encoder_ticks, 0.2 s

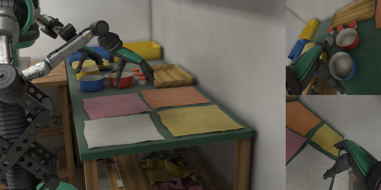R joints -1 46 16 124 45 -82 15, 441 -362 170, 0 0 -100, 100 0 0, 96, tips 15 -12 123, 21 106 124, 4 106 125, -13 107 122, -28 104 102. L joints 44 52 -73 141 18 -114 114, 330 171 97, 1 -1 -100, -75 -66 0, 96, tips 15 31 112, 21 -124 111, 4 -125 113, -12 -126 109, -30 -121 88. Torso joints 284. Base. Camera 227 -1599 533, 19 93 -31, 98 -21 -4
2041,2577,2225,3456,2557,1115,2214,96,15,-12,123,21,106,124,4,106,125,-13,107,122,-28,104,102,2548,2644,1216,3648,2252,754,3340,96,15,31,112,21,-124,111,4,-125,113,-12,-126,109,-30,-121,88,284,0,0,2048

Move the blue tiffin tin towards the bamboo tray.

2041,2577,2225,3456,2557,1115,2214,96,15,-12,123,21,106,124,4,106,125,-13,107,122,-28,104,102,2538,2641,1204,3632,2234,769,3343,96,15,31,112,21,-124,111,4,-125,112,-13,-126,108,-30,-121,88,284,0,0,2048
